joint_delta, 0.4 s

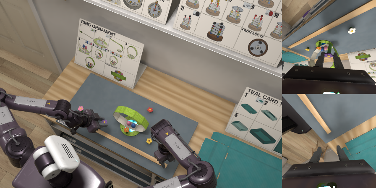R joints 110 46 -126 113 -80 5 -88, 396 -277 927, -13 -22 -97, 87 -50 0, 50. L joints 78 65 -99 134 -40 -33 104, 429 108 945, 50 -36 -79, 59 81 0, 29. Torso joints 757. Base. Camera -43 -370 2398, 43 23 -87, 46 -89 -1

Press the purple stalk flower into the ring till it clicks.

R501502500503500499502500 L489256507328500545455471 B500500500
